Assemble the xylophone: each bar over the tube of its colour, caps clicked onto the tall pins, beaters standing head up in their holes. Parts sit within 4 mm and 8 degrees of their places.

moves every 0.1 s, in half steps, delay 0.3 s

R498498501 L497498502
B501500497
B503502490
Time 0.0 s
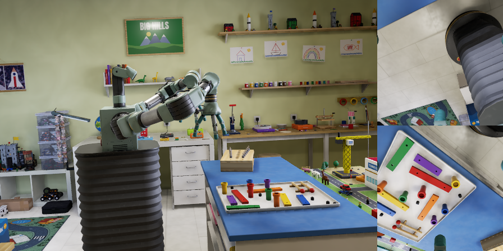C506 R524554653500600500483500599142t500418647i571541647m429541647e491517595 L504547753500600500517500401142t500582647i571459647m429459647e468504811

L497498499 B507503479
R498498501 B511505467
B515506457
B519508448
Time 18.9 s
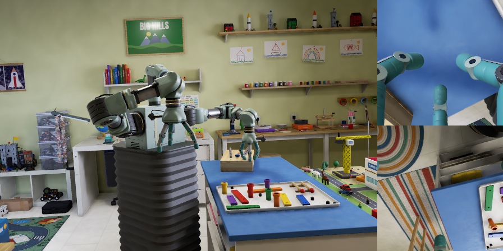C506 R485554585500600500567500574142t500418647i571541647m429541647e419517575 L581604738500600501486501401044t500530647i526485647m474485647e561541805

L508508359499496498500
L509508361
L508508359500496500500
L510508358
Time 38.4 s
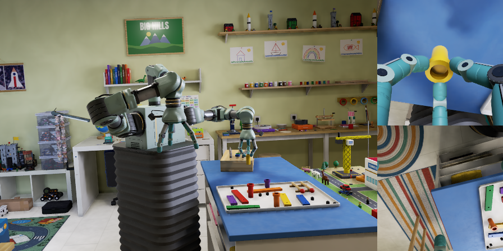C506 R485554585500600500567500574142t500418647i571541647m429541647e419517575 L583601767500600499573500432027t500521646i520489647m482489646e539546822

L517472639e450490522
L507470638502498499500e453488520
L497468638e450480519
L488470639e452476518
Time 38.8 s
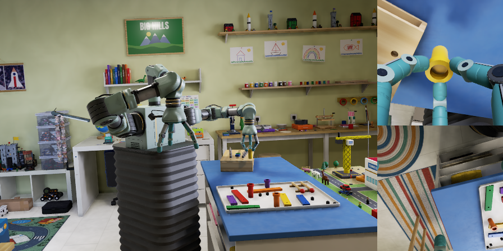C506 R485554585500600500567500574142t500418647i571541647m429541647e419517575 L589597790500600499574500432027t500521646i520489647m482489646e529544827

L479470637500498500500e452476518
L471470636
L466468635
L464470633502498499500
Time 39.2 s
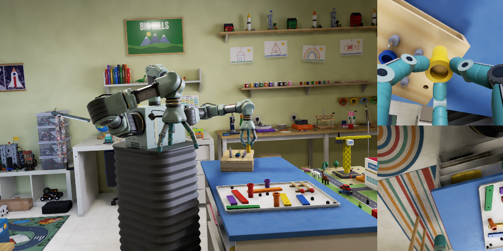C506 R485554585500600500567500574142t500418647i571541647m429541647e419517575 L588592813500600499575500433027t500521646i520489647m482489646e520541831

L464478636e470476506
L464494633e483488504
L467526619e489508502
L471558597e495528503
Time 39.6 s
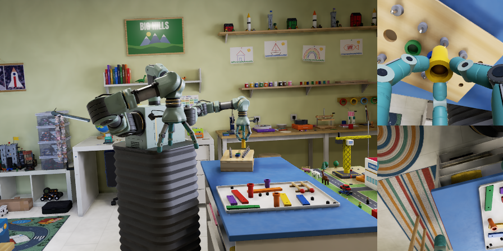C506 R485554585500600500567500574142t500418647i571541647m429541647e419517575 L583588836500600499575499434027t500521646i520489647m482489646e513536833

L482572563m508505497
L490566531
L495544511
L496520501
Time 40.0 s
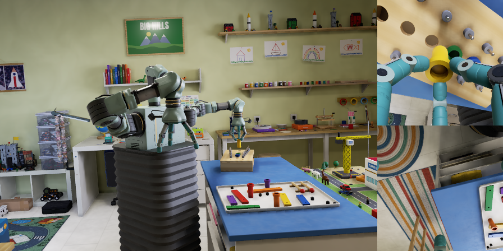C506 R485554585500600500567500574142t500418647i571541647m429541647e419517575 L579595853500600499575499434027t500521646i520489647m482489646e512539833

hold
hold
hold
hold
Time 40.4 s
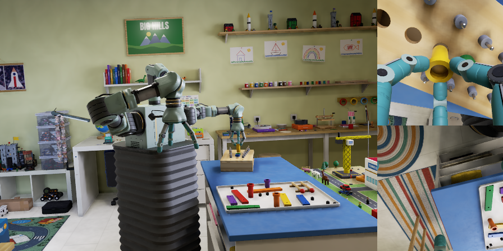C506 R485554585500600500567500574142t500418647i571541647m429541647e419517575 L579601855500600500575500434027t500521646i519489646m481489646e511542833

hold
hold
L496496498
hold
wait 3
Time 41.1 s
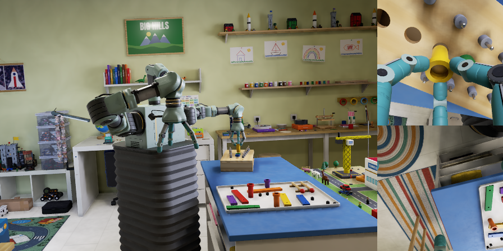C506 R485554585500600500567500574142t500418647i571541647m429541647e419517575 L578601854500600500575500434027t500521646i519489646m481489646e511542833

L499500498501500502500
L501504497503500505500
L501514497
L500526500i490507495
L498536501
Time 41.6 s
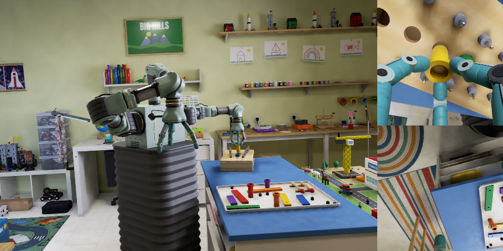C506 R485554585500600500567500574142t500418647i571541647m429541647e419517575 L579601854499600500575501434027t500521646i519489646m481489646e512542833

L498542501
L497540499e501534497
L497538499e501532497
L497530499
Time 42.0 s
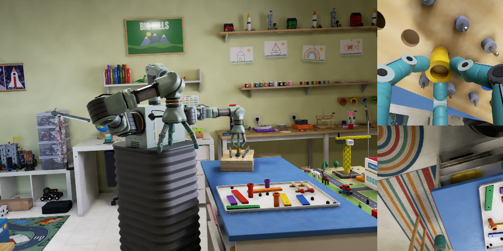C506 R485554585500600500567500574142t500418647i571541647m429541647e419517575 L579607854498600501575502434027t500521646i519489646m481489646e513544833

L497522499502500499500
L497512499
hold
hold
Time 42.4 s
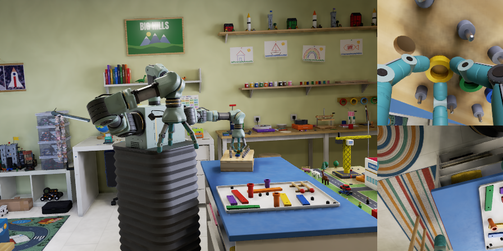C506 R485554585500600500567500574142t500418647i571541647m429541647e419517575 L579614854498600502575503434027t500521646i519489646m481489646e513549832

hold
Lt500495498i492505496m506503497
Lt500498499i497502499m502501499
Lt500501500i501500500m499500500
Lt500502500i502499500m498499500
Lt500503500i503498500m497498500
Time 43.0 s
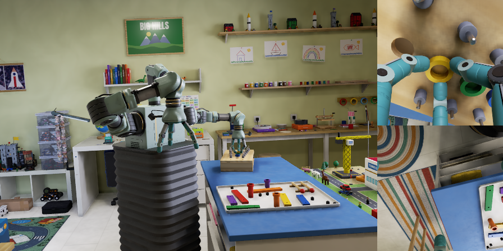C506 R485554585500600500567500574142t500418647i571541647m429541647e419517575 L579614854498600502575503434028t500521646i520489646m481489646e513549832

Lt500504500i503498500m496498500
Lt500505500i504498500m496497500
Lm497498500
hold
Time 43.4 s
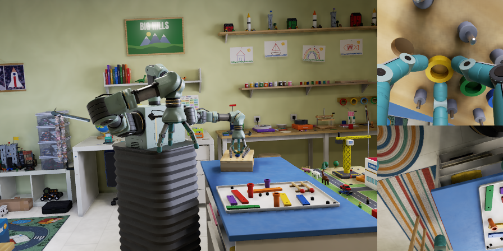C506 R485554585500600500567500574142t500418647i571541647m429541647e419517575 L579614854498600502575503434033t500524646i522488647m479488646e513549832

Lt500501500m499499500
L497494499
L497474499
L497450495t500501500i501499500m499499500
L499424474
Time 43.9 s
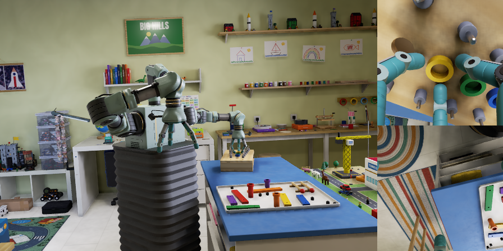C506 R485554585500600500567500574142t500418647i571541647m429541647e419517575 L579614854498600502575503434042t500529646i525486647m475486646e513549832

L501412444
L503424408e488468503
L504446381e494486502
L506474366e502510499
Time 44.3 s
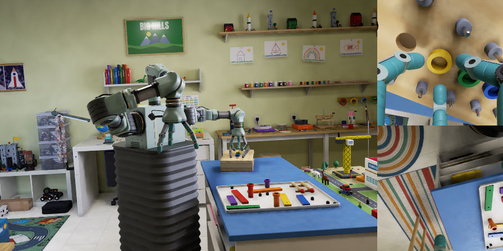C506 R485554585500600500567500574142t500418647i571541647m429541647e419517575 L579606852498600502575503434044t500529646i526485647m474485647e511543833

L507492360
L507502357497500499500
L507506357
L506504356e545522489
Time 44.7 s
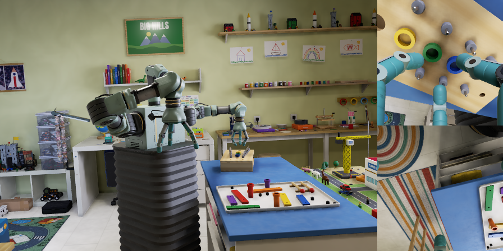C506 R485554585500600500567500574142t500418647i571541647m429541647e419517575 L580598830499600502575503434044t500530646i526485647m474485647e511542833

L504504357e553524486
L504504357e564524481
L506504359
L506504359
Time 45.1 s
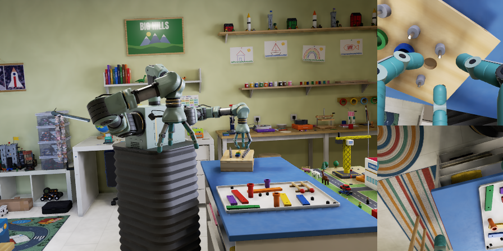C506 R485554585500600500567500574142t500418647i571541647m429541647e419517575 L581599809499600502575502434044t500530646i526485647m474485647e517546832

L507504357
L507504357
L507504357497498499500e601496449
L506504359e606492435
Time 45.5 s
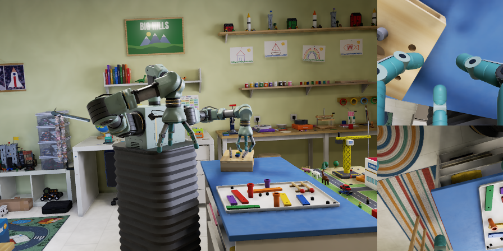C506 R485554585500600500567500574142t500418647i571541647m429541647e419517575 L583600785499600502575502434044t500530646i526485647m474485647e530547827

L506504359
L506504359
L506504359499500498500
L506504359
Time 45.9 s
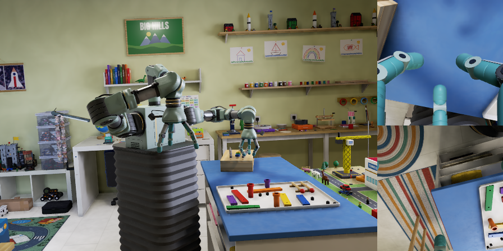C506 R485554585500600500567500574142t500418647i571541647m429541647e419517575 L584602761499600501576502435044t500530646i526485647m474485647e547546817

L506504359
L506504359
L504506357e583464373
L506504359
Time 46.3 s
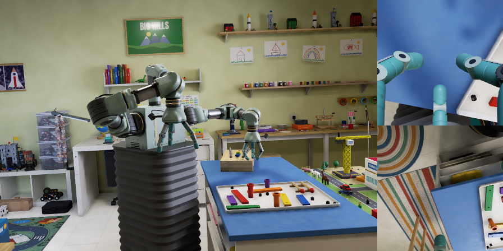C506 R485554585500600500567500574142t500418647i571541647m429541647e419517575 L585603738499600501576502435044t500530646i526485647m474485647e565539801

L506504359
L507504357
L507506357
L507506357
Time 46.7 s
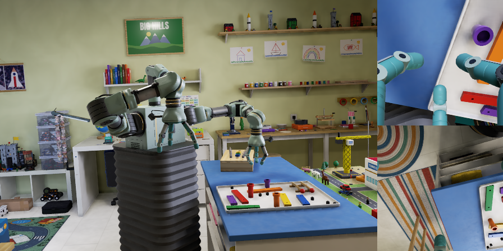C506 R485554585500600500567500574142t500418647i571541647m429541647e419517575 L587604714499600501576502435044t500530646i526485647m474485647e577534779

L506504359
L506504359496498498500
L506504359
L506504359
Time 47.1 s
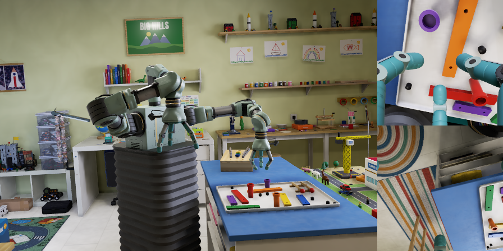C506 R485554584500600500567500574142t500418647i571541647m429541647e419517575 L588606690499600501576502435044t500530646i526485647m474485647e584533755

L507506360
L507506360
L507506360
L505508361
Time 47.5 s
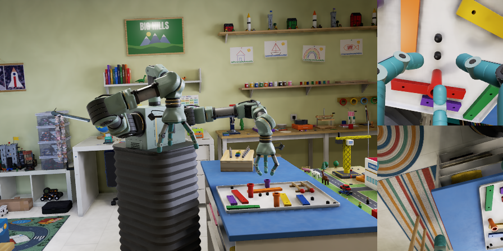C506 R485554584500600500567500574142t500418647i571541647m429541647e419517575 L589607663499600500577501436044t500530646i526485647m474485647e584535732

L506510370
L504518398
L503524433
L503520469
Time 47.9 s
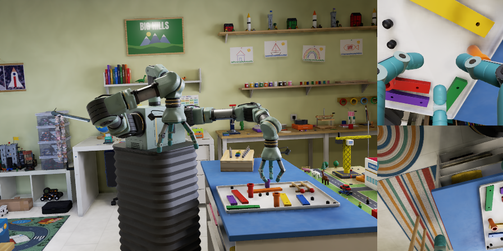C506 R485554584500600500567500574142t500418647i571541647m429541647e419517575 L590608642499600500576501436044t500530646i526485647m474485647e578537708

hold
hold
hold
hold
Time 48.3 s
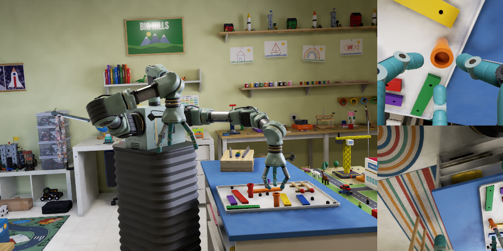C506 R485554584500600500567500574142t500418647i571541647m429541647e418517575 L591612630500600500577501436044t500530646i526485647m474485647e573541698

hold
hold
hold
L499498506
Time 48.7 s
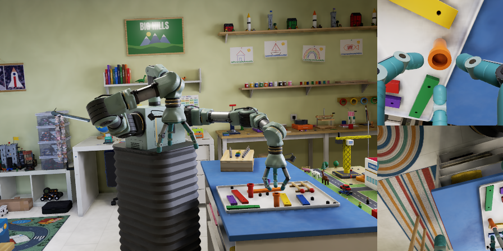C506 R485554584500600500567500574142t500418647i571541647m429541647e418517575 L591612630500600500577500436044t500530646i526485647m474485647e573541698

hold
hold
hold
L498506504
L497514502
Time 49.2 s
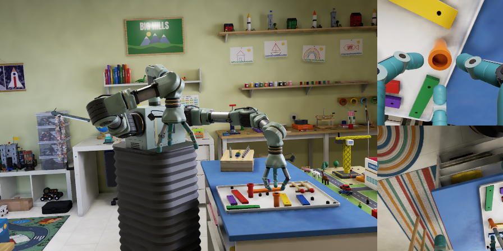C506 R485554584500600500567500574142t500418647i571541647m429541647e418517575 L591612630500600500577500436044t500530646i526485647m474485647e573541698

L497522502
L497526502
L498526504
L499524506
hold
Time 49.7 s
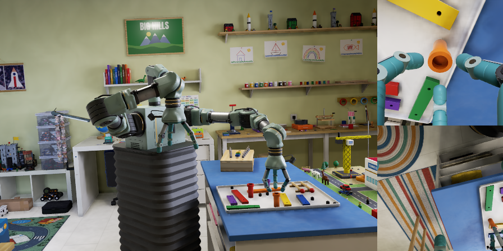C506 R485554584500600500567500574142t500418647i571541647m429541647e418517575 L591615630500600500576500436044t500530646i526485647m474485647e573543698

L499506503
hold
Lt500497500i496502500m503502500
L498498504t500496500m504503500
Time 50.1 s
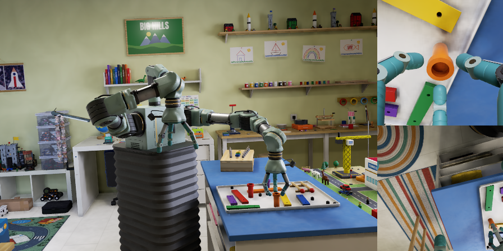C506 R485554584500600500567500574142t500418647i571541647m429541647e418517575 L591619630500600500576500436044t500530646i526485647m474485647e573545698

Lt500496500i495502500
Lt500496500i495503500m504503500
Lt500496500i496503500m504502500
Lt500496500i496503500m504502500
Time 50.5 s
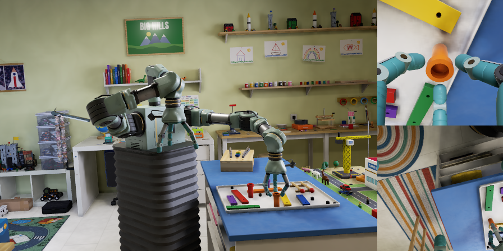C506 R485554584500600500567500574142t500418647i571541647m429541647e418517575 L591619630500600500576500436038t500527646i523487647m477487647e573545698

Lt500496500i495503500m504502500
Lt500499500i498501499m502501499
Lt500496498i494504497m506503497
Lt500493497i490506495m510506495
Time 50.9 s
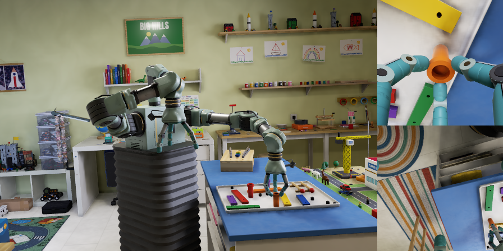C506 R485554584500600500567500574142t500418647i571541647m429541647e418517575 L591619630500600500577500436030t500523647i520489647m480489647e573545698

Li490506495
Lt500493497
Lm508505496
hold
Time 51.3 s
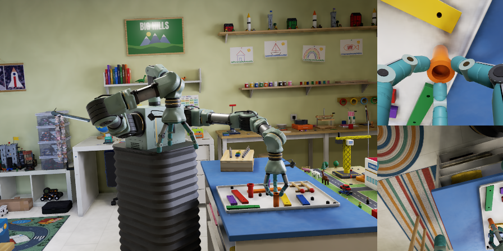C506 R485554584500600500567500574142t500418647i571541647m429541647e418517575 L591619630500600500577500436028t500523646i519489647m481489646e573545698

hold
L497474507
L497454517
L497444553
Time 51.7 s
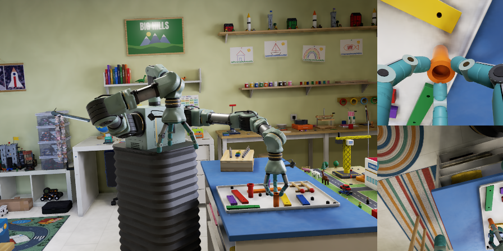C506 R485554584500600500567500574142t500418647i571541647m429541647e418517575 L591619630500600500577500436027t500522646i518490646m481489646e573545698

L496450594
L494462630
L491470644
L491476647
